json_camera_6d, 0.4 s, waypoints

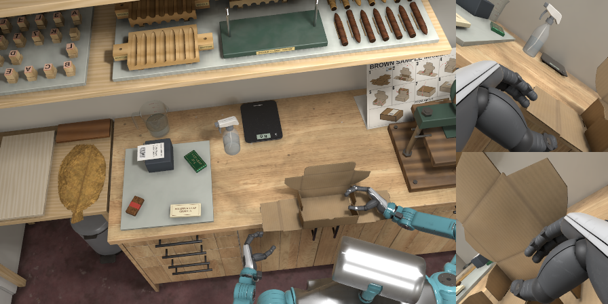R 470 187 1728, -98 19 9, -13 -90 41, 38, tips 15 20 124, 21 73 125, 4 74 125. L 145 340 1709, 77 -42 47, 63 63 -46, 55, tips 15 -11 124, 21 -82 125, 4 -81 125. Base. Camera 1676, -8 -53 -84
{"right": {"position": [0.470, 0.187, 1.728], "rotation": [-0.162, -0.392, -0.906, -0.131, -0.901, 0.413], "gripper": 0.038, "thumb": [0.015, 0.020, 0.124], "index": [0.021, 0.073, 0.125], "middle": [0.004, 0.074, 0.125]}, "left": {"position": [0.145, 0.340, 1.709], "rotation": [0.106, -0.649, -0.753, 0.627, 0.632, -0.456], "gripper": 0.055, "thumb": [0.015, -0.011, 0.124], "index": [0.021, -0.082, 0.125], "middle": [0.004, -0.081, 0.125]}, "base": [0.000, 0.000, 0.000]}

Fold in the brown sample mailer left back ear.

{"right": {"position": [0.472, 0.194, 1.738], "rotation": [-0.167, -0.415, -0.894, -0.129, -0.890, 0.438], "gripper": 0.041, "thumb": [-0.003, 0.017, 0.122], "index": [0.021, 0.073, 0.125], "middle": [0.004, 0.073, 0.125]}, "left": {"position": [0.147, 0.344, 1.718], "rotation": [0.107, -0.651, -0.752, 0.626, 0.632, -0.457], "gripper": 0.055, "thumb": [0.016, -0.011, 0.125], "index": [0.021, -0.082, 0.125], "middle": [0.004, -0.081, 0.125]}, "base": [0.000, 0.000, 0.000]}
